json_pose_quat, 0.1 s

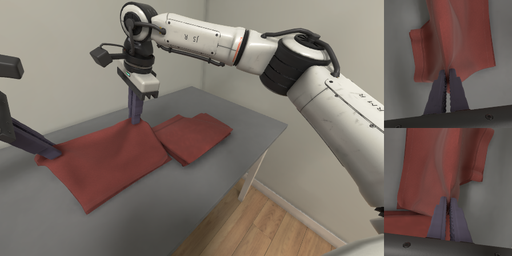R 564 17 939, 19 28 -94, 88 37 29, 7. L 484 208 939, 32 -8 -94, -89 -37 -27, 7. Base. Head -20 37. Camera 152 -30 1183, 75 -27 -60, -34 -94 0
{"right": {"position": [0.564, 0.017, 0.939], "rotation": [0.007, 0.534, 0.828, 0.171], "gripper": 0.007}, "left": {"position": [0.484, 0.208, 0.939], "rotation": [0.058, -0.813, 0.557, -0.160], "gripper": 0.007}, "base": [0.000, 0.000, 0.000], "head": [-0.350, 0.650]}

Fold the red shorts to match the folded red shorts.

{"right": {"position": [0.567, 0.016, 0.969], "rotation": [0.027, 0.528, 0.825, 0.197], "gripper": 0.006}, "left": {"position": [0.486, 0.207, 0.969], "rotation": [0.089, -0.806, 0.557, -0.178], "gripper": 0.005}, "head": [-0.348, 0.649]}
